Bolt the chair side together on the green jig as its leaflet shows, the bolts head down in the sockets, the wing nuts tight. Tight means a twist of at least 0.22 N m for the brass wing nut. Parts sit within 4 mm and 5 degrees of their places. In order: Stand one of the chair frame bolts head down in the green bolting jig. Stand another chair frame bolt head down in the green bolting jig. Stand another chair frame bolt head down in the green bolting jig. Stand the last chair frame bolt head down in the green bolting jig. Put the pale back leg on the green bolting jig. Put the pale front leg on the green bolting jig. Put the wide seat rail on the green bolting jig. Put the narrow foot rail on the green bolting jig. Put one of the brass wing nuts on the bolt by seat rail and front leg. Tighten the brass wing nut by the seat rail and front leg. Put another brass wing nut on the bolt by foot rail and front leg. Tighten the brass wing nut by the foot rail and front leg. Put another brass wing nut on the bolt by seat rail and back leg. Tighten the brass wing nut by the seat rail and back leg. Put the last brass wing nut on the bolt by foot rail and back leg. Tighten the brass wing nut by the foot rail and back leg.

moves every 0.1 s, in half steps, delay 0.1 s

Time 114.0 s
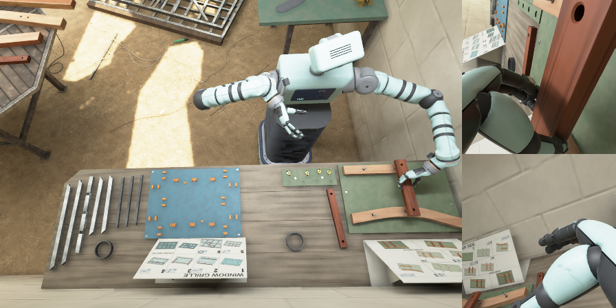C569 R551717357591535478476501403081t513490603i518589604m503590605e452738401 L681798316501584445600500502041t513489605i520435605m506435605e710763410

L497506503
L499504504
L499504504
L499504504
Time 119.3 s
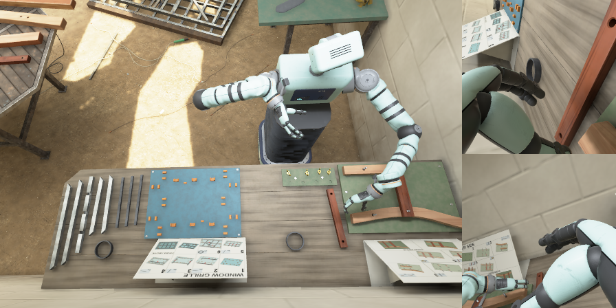C569 R550717357591535478476501403081t513490603i518589604m503590605e452738401 L615795288505584446600500510059t512497605i520425605m505424605e681769371

L451502483498498499500
L473500491
L490498499
hold
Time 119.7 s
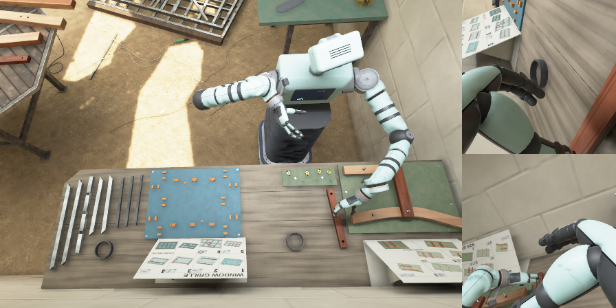C569 R550717357591535478476501403081t513490603i518589604m503590605e452738401 L605796284506584446599500511059t512497605i520425605m505424605e671769365

hold
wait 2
L503498503
hold
L504498501
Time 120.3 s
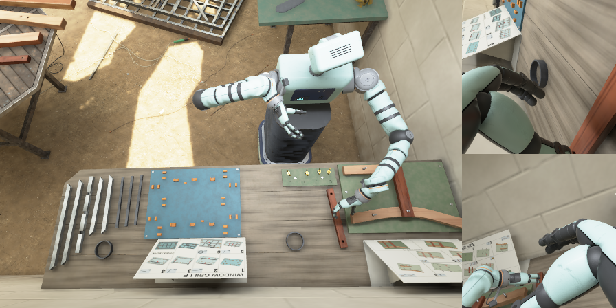C569 R550717357591535478476501403081t513490603i518589604m503590605e452738401 L605796285506584446599500511059t512497605i520425605m505424605e671769365

hold
hold
hold
L499526504t500496500i500505500m500505500
L497556503
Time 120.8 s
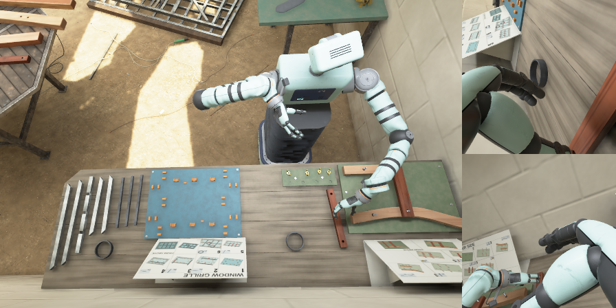C569 R550717357591535478476501403081t513490603i518589604m503590605e452738401 L606796284506584446599500511059t512497605i520425605m505424605e671769365

L497566503t500496500m500505500
L497564503500502500500t500496500i500503500m500504500
L499554504t501500500i500501500m500500501
L501542504t500494500i500503500m500502500
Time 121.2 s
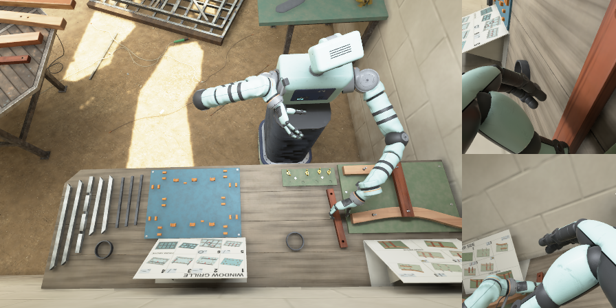C569 R550717357591535478476501403081t513490603i518589604m503590605e452738401 L605811285506584446599500510050t512493605i520430605m505430605e670777366

L499530504t500499500i500501500
L499518502t500495500i500503500m500503500
L501508503t501488499i500506500m500507499
L501500503t500499500i500499500m501500500
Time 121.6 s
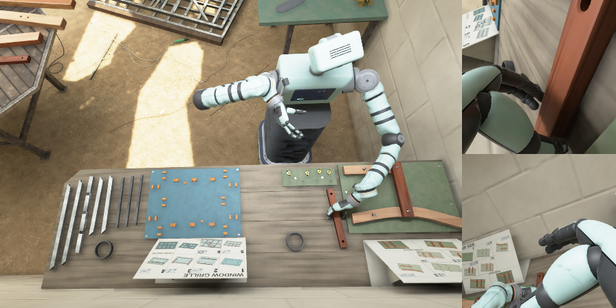C569 R550717358591535478476501403081t513490603i518589604m503590605e452738401 L605818285506584446599500510045t513490605i520432605m505432605e668781367

Lt500502500i500498500m500499500
Lt499506500
Lt500498500i500503500m500503500
Lt500495500i500505500m500505500
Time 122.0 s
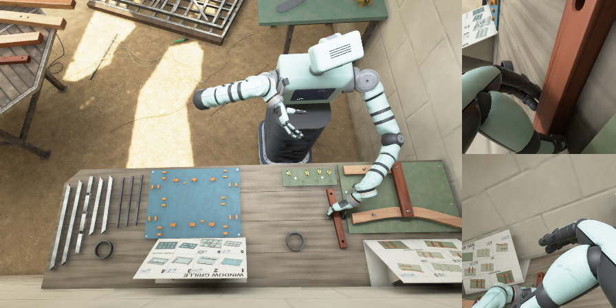C569 R550717358591535478476501403081t513490603i518589604m503590605e452738401 L605819285506584446599500510042t513488605i520433605m505433605e668781367

hold
Lt500495500i500505500m500505500
Lt500496500i501505500m500505500
Lt500501500i501505500m500505500
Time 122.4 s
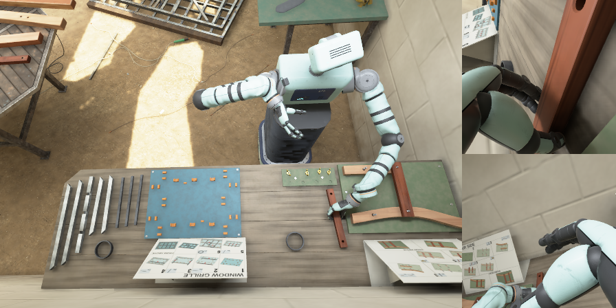C569 R550717357591535478476501403081t513490603i518589604m503590605e452738401 L604819285506584446599500510033t513484605i519437605m505438605e668781367

Li500506500m500505500
Li500506500m500499500
Li500506500
Lt500495499i500502499m500502499
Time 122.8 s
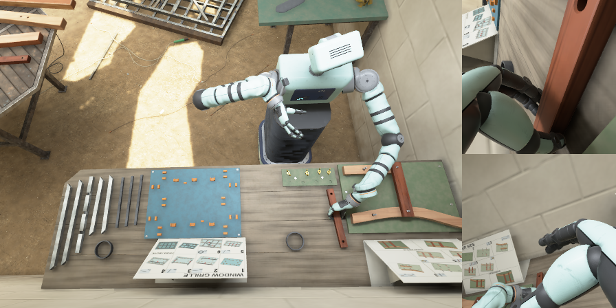C569 R550717358591535478476501403081t513490603i518589604m503590605e452738401 L604819285506584446599500510030t513485605i520442606m505442605e668781367

Lt501487498i499506498m500507498
Lt501480495i499509497m500511497
hold
Lt501485497i499508498m499507498
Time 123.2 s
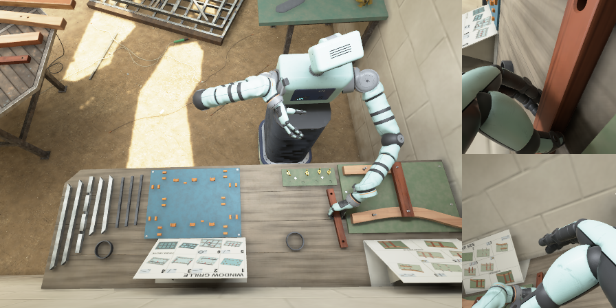C569 R550717357591535478476501403081t513490603i518589604m503590605e452738401 L605819285506584446599500510027t513482604i520443605m506443605e668781367

L501498503
Lt501486497
hold
L501496503
L501486503
L502472501
L503450503
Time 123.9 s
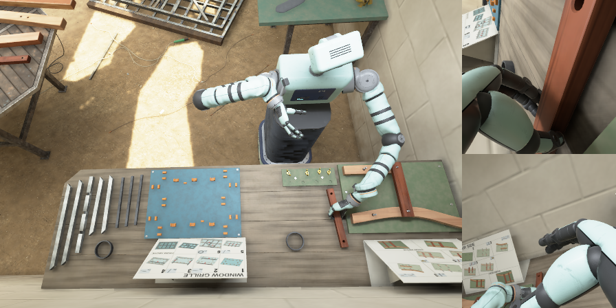C569 R550717357591535478476501403081t513490603i518589604m503590605e452738401 L605817285506584446599500510027t513483604i519443605m505443605e669781367

L508432507
L530426516500502500500t501484497i499509498
L558428530500504500500t501482495i499510497m500508497
L576436538499506502500t501480495i499511497m500509497
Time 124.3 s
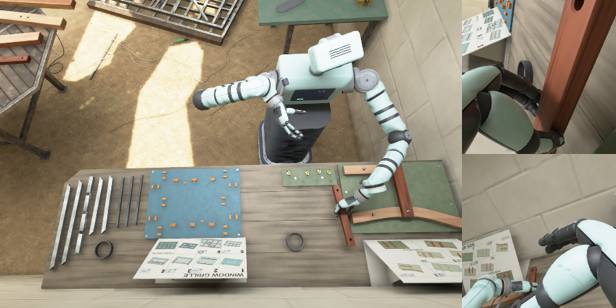C569 R550717357591535478476501403081t513490603i518589604m503590605e452738401 L609803287505584446600500509027t513483604i519443605m505443605e673775367

L589446543499506502500
L595456544500506500500e570470549
L597464545503506499500
L598474548503508499500
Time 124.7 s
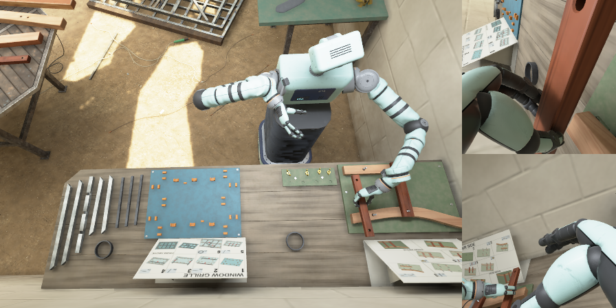C569 R551717358591535478476501403081t513490603i518589604m503590605e452738401 L628793296503583445600500505026t513483604i520443605m505443605e689768377

L592486546502508501500
L558494528
hold
L502498501
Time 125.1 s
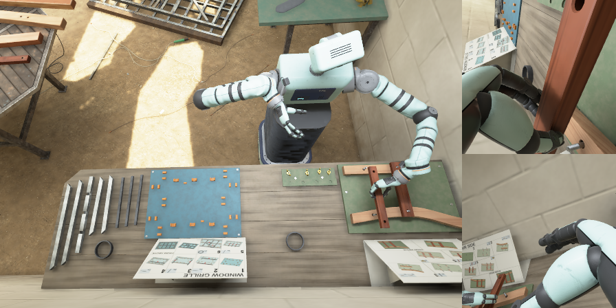C569 R551717358591535478476501403081t513490603i518589604m503590605e452738401 L644790304500584445600501501026t513483604i520443605m505443605e700765389

hold
L499496504 B499500500
B491499500
B480499500
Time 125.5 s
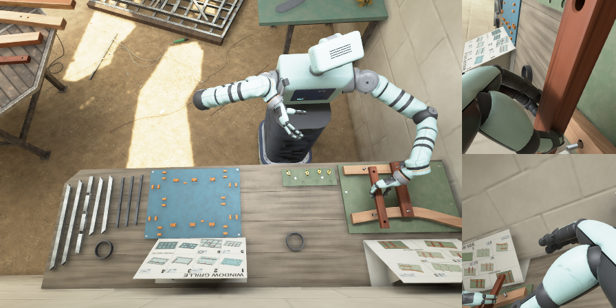C569 R550718357591535478476501403081t513490603i518589604m503590605e452738401 L644791304500584446600500501026t513483604i520443605m505443605e700765389

B474499500
B479499500
hold
hold
